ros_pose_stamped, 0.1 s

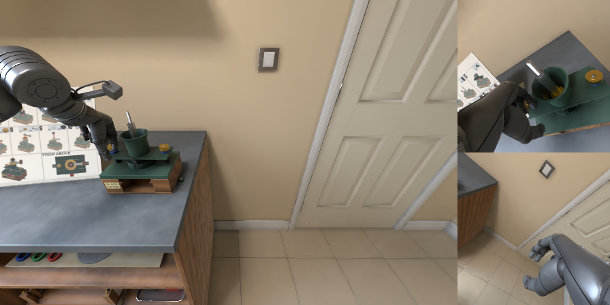R 403 -323 303, 0 0 -100, 100 1 0, 36, tips 15 21 124, 23 72 125, 6 72 126, -10 40 66, -21 39 60. L 609 318 133, 0 0 -100, -97 -24 0, 20, tips 15 -20 124, 17 -67 124, 6 -44 74, -10 -40 66, -21 -39 60. Base. Head 0 17. Camera 217 -2 365, 85 0 -52, 0 -100 0
right_pose: {position: {x: 0.4028, y: -0.3229, z: 0.3034}, orientation: {x: -0.705, y: -0.709, z: 0.001, w: 0.001}}
right_gripper: {position: 0.0356}
right_thumb: {thumb_x: 0.0149, thumb_y: 0.0215, thumb_z: 0.1242}
right_index: {index_x: 0.0234, index_y: 0.0720, index_z: 0.1250}
right_middle: {middle_x: 0.0060, middle_y: 0.0723, middle_z: 0.1258}
right_ring: {ring_x: -0.0100, ring_y: 0.0405, ring_z: 0.0659}
right_little: {little_x: -0.0214, little_y: 0.0390, little_z: 0.0598}
left_pose: {position: {x: 0.6088, y: 0.3185, z: 0.1334}, orientation: {x: 0.787, y: -0.616, z: -0.001, w: 0.001}}
left_gripper: {position: 0.0204}
left_thumb: {thumb_x: 0.0150, thumb_y: -0.0202, thumb_z: 0.1245}
left_index: {index_x: 0.0170, index_y: -0.0675, index_z: 0.1243}
left_middle: {middle_x: 0.0062, middle_y: -0.0436, middle_z: 0.0737}
left_ring: {ring_x: -0.0098, ring_y: -0.0401, ring_z: 0.0660}
left_little: {little_x: -0.0211, little_y: -0.0387, little_z: 0.0600}
base: {forward: 0.0000, left: 0.0000, turn_left: 0.000}
head: {pan: -0.001, tilt: 0.297}

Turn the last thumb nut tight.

right_pose: {position: {x: 0.4013, y: -0.3219, z: 0.3043}, orientation: {x: -0.705, y: -0.709, z: 0.002, w: 0.000}}
right_gripper: {position: 0.0354}
right_thumb: {thumb_x: 0.0147, thumb_y: 0.0218, thumb_z: 0.1244}
right_ring: {ring_x: -0.0101, ring_y: 0.0405, ring_z: 0.0652}
right_little: {little_x: -0.0206, little_y: 0.0388, little_z: 0.0599}
left_pose: {position: {x: 0.6144, y: 0.3499, z: 0.1330}, orientation: {x: 0.791, y: -0.612, z: -0.002, w: 0.000}}
left_gripper: {position: 0.0230}
left_index: {index_x: 0.0147, index_y: -0.0734, index_z: 0.1250}
left_middle: {middle_x: 0.0063, middle_y: -0.0438, middle_z: 0.0738}
left_ring: {ring_x: -0.0099, ring_y: -0.0401, ring_z: 0.0658}
left_little: {little_x: -0.0209, little_y: -0.0386, little_z: 0.0600}
base: {forward: -0.0001, left: -0.0003, turn_left: 0.001}
head: {pan: 0.000, tilt: 0.299}
